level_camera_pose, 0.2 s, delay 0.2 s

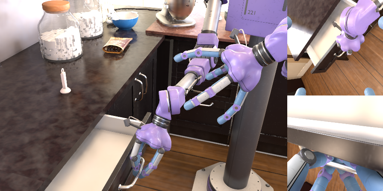R -12 765 772, -38 83 -40, 74 54 40, 3, tips 0 -12 179, 7 -1 178, 1 10 178, -10 3 180. L 167 418 753, -69 67 27, 42 7 90, 195, tips 0 110 179, 110 0 179, 0 -110 179, -110 0 179. Camera 1555, 0 51 86, 100 0 0
R497691443462583460574554540003t500500500i500500500m500500500r500500500 L542605438431567527542507590195t500500500i500500500m500500500r500500500

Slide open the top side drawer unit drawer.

R497691443462583460574554541039t500480499i528502500m499518501r482497499
